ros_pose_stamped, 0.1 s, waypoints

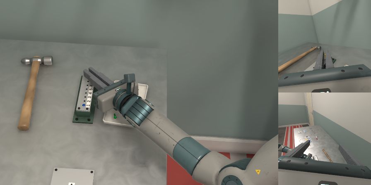R 639 -360 1310, 55 72 -43, 77 -63 -7, 128. L 656 -247 861, 54 -83 -14, -84 -54 -3, 7. Camera 634 815 1839, -9 -70 -71, -100 9 4
right_pose: {position: {x: 0.6387, y: -0.3600, z: 1.3101}, orientation: {x: -0.771, y: -0.346, z: -0.470, w: 0.254}}
right_gripper: {position: 0.1280}
left_pose: {position: {x: 0.6565, y: -0.2473, z: 0.8610}, orientation: {x: 0.659, y: -0.369, z: 0.581, w: 0.303}}
left_gripper: {position: 0.0075}

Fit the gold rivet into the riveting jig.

right_pose: {position: {x: 0.6388, y: -0.3603, z: 1.3095}, orientation: {x: -0.771, y: -0.347, z: -0.470, w: 0.253}}
left_pose: {position: {x: 0.6560, y: -0.2472, z: 0.8584}, orientation: {x: 0.660, y: -0.369, z: 0.580, w: 0.303}}
left_gripper: {position: 0.0053}
